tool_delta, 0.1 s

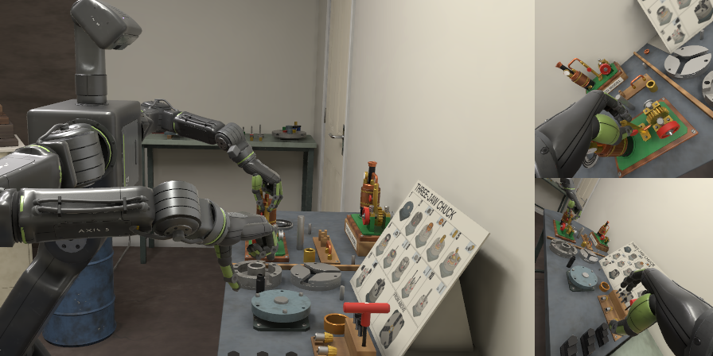R -18 345 908, 27 91 31, 59 -41 69, 66, tips 15 6 124, 24 87 125, 7 87 125, -10 40 66, -21 39 59. L 8 420 1583, 1 100 -2, -100 1 2, 5, tips 15 -37 125, 24 -56 125, 6 -58 126, -10 -43 56, -22 -42 51. Base. Camera 546, 1 21 98, 100 -3 0

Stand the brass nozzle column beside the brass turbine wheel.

R500500500500500500499t500500500i500501500m500500500r500500500l500500499 L500500501500500500499t500501500i500499500m500499500r500500500l501500500 B500500500
